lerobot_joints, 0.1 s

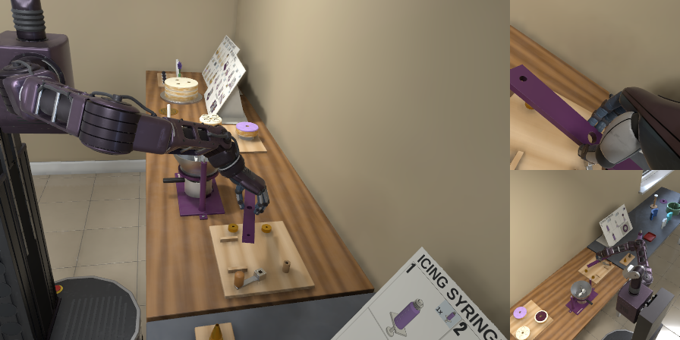R joints 100 54 -119 99 53 -51 75, 567 -264 164, 1 0 -100, 98 -20 1, 23, tips 12 21 105, 17 56 106, 3 57 105, -11 57 102, -23 53 92. Torso joints 688. Base. Camera 364 -1036 707, 22 85 -48, 97 -20 10
{"j1.pos": 99.7, "j2.pos": 54.4, "j3.pos": -119.2, "j4.pos": 99.2, "j5.pos": 53.0, "j6.pos": -51.5, "j7.pos": 75.4, "grip.pos": 29, "thumb_x.pos": 12.0, "thumb_y.pos": 20.8, "thumb_z.pos": 104.5, "index_x.pos": 17.5, "index_y.pos": 56.4, "index_z.pos": 105.7, "middle_x.pos": 3.4, "middle_y.pos": 57.2, "middle_z.pos": 105.0, "ring_x.pos": -10.8, "ring_y.pos": 57.5, "ring_z.pos": 102.1, "little_x.pos": -23.4, "little_y.pos": 53.4, "little_z.pos": 91.8, "t1.pos": 687.7, "forward.pos": 0.0, "left.pos": 0.0, "turn_left.pos": 0.0}

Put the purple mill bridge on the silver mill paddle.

{"j1.pos": 105.1, "j2.pos": 53.9, "j3.pos": -117.5, "j4.pos": 104.2, "j5.pos": 57.6, "j6.pos": -57.4, "j7.pos": 73.3, "grip.pos": 11, "thumb_x.pos": 12.5, "thumb_y.pos": 35.0, "thumb_z.pos": 101.2, "index_x.pos": 16.9, "index_y.pos": 47.3, "index_z.pos": 102.4, "middle_x.pos": 3.6, "middle_y.pos": 54.3, "middle_z.pos": 103.9, "ring_x.pos": -10.6, "ring_y.pos": 55.4, "ring_z.pos": 101.7, "little_x.pos": -23.4, "little_y.pos": 53.6, "little_z.pos": 91.8, "t1.pos": 687.4, "forward.pos": 0.1, "left.pos": 0.0, "turn_left.pos": 0.0}
